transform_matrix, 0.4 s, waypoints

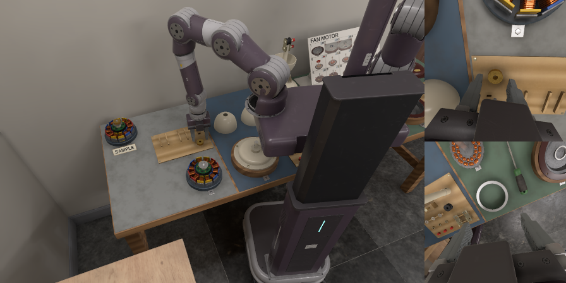R 233 -333 247, 0 0 -100, 0 -100 0, 94. L 223 413 51, 0 0 -100, -9 100 0, 47. Base. Camera -665 403 967, 68 -3 -73, -8 -100 -3
right matrix: 1.000 0.000 -0.002 0.233 0.000 -1.000 0.000 -0.333 -0.002 0.000 -1.000 0.247; gripper: 0.094
left matrix: -0.996 -0.094 -0.003 0.223 -0.094 0.996 0.001 0.413 0.003 0.001 -1.000 0.051; gripper: 0.047
base: 0.000 0.000 0.000

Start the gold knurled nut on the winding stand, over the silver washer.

right matrix: 1.000 0.000 -0.001 0.233 0.000 -1.000 0.001 -0.333 -0.001 -0.001 -1.000 0.247
left matrix: -0.996 -0.093 0.001 0.223 -0.093 0.996 -0.001 0.413 -0.001 -0.001 -1.000 0.023
